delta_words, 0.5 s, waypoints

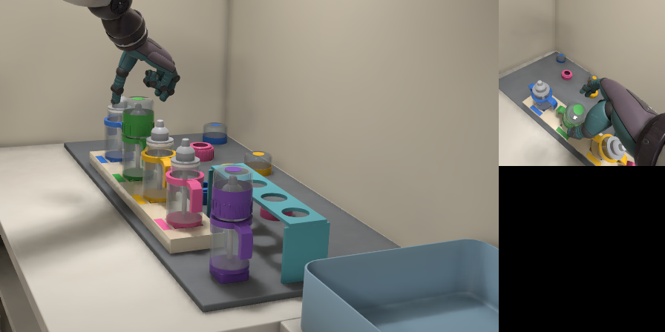R -184 321 1475, -22 94 27, 77 0 64, 80, tips 16 0 124, 24 95 126, 6 94 125, -10 40 59, -22 39 55. Base. Camera 1315, 1 29 96, 100 -4 0

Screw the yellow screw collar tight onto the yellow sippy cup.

R right 69 up 24 away 33 tipnear 1 ccw 13 tipright 7 close 1t499499500i500499500m499500500r500500504l500500505 B500500500
